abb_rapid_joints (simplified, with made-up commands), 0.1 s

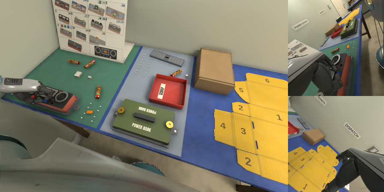R joints -8 75 76 125 95 -112 22, 315 -453 312, 0 0 -100, 100 0 0, 96, tips 15 -12 123, 21 106 124, 4 106 125. L joints 85 120 -101 113 134 -48 -78, 274 479 49, 3 -8 -100, -72 69 -7, 2, tips 18 -34 106, 19 -57 108, 6 -45 63. Torso joints 250. Base. Head 18 57. Camera 158 22 469, 52 17 -84, 31 -95 0
T_ROB_R: MoveAbsJ [-7.6,74.7,75.8,125.4,94.6,-111.6,22.2], v10, fine, tool0;
T_ROB_R: g_MoveTo 96.0;
T_ROB_R: Set_thumb [15.0,-12.0,123.1];
T_ROB_R: Set_index [21.2,105.6,124.3];
T_ROB_R: Set_middle [4.0,106.3,125.3];
T_ROB_L: MoveAbsJ [84.8,120.3,-100.8,112.8,133.9,-48.1,-77.9], v10, fine, tool0;
T_ROB_L: g_MoveTo 2.0;
T_ROB_L: Set_thumb [17.9,-33.9,106.1];
T_ROB_L: Set_index [18.7,-56.7,107.8];
T_ROB_L: Set_middle [6.0,-45.3,62.8];
Set_torso [250.3];
Set_base [0.0,0.0,0.0];
Set_head [18.1,57.0];

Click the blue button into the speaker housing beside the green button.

T_ROB_L: MoveAbsJ [84.8,120.5,-100.2,112.9,133.9,-48.4,-77.5], v30, fine, tool0;
T_ROB_L: g_MoveTo 5.1;
T_ROB_L: Set_thumb [17.9,-31.4,106.5];
T_ROB_L: Set_index [18.7,-59.2,107.7];
T_ROB_L: Set_middle [6.0,-45.3,62.7];
Set_base [-0.2,0.0,0.0];
